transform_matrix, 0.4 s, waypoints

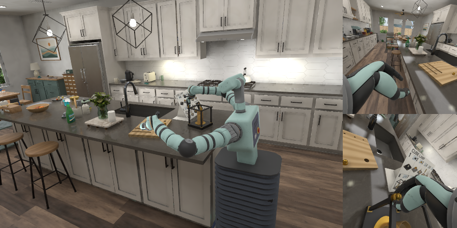R 592 -409 201, 1 0 -100, 66 -75 1, 11, tips 11 28 104, 20 52 105, 5 51 104. L 562 300 250, 18 -75 -64, -97 -23 0, 13, tips 13 -21 104, 13 -58 106, 6 -37 62. Base. Camera -251 1393 786, 47 -82 -31, -87 -48 -6
right matrix: 0.754 0.657 0.009 0.592 0.657 -0.754 -0.002 -0.409 0.006 0.007 -1.000 0.201; gripper: 0.011; thumb: 0.011 0.028 0.104; index: 0.020 0.052 0.105; middle: 0.005 0.051 0.104
left matrix: 0.144 -0.974 0.175 0.562 -0.627 -0.227 -0.745 0.300 0.766 -0.003 -0.643 0.250; gripper: 0.013; thumb: 0.013 -0.021 0.104; index: 0.013 -0.058 0.106; middle: 0.006 -0.037 0.062
base: 0.000 0.000 0.000

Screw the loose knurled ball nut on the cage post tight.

right matrix: 0.889 0.458 0.009 0.593 0.458 -0.889 -0.001 -0.409 0.007 0.005 -1.000 0.202; gripper: 0.000; thumb: 0.015 0.042 0.100; index: 0.018 0.043 0.102; middle: 0.005 0.045 0.102
left matrix: 0.136 -0.976 0.169 0.562 -0.629 -0.217 -0.747 0.300 0.766 -0.005 -0.643 0.250; index: 0.014 -0.057 0.106
base: 0.000 -0.001 0.000
